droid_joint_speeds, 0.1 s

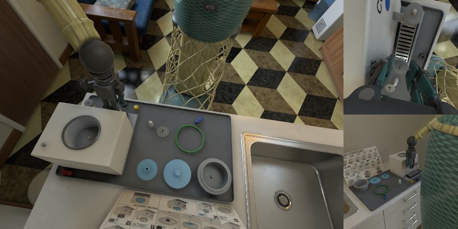R joints 129 43 29 120 99 48 147, 645 -263 145, 7 1 -100, -100 -4 -7, 38. Torso joints 811. Base. Camera 919 -3 708, -46 -6 -88, -24 97 6

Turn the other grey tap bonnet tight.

[-0.06, 0.07, 0.11, 0.00, -0.04, 0.09, -1.92, 0.65, 0.001, 0.000, 0.000, 0.00]
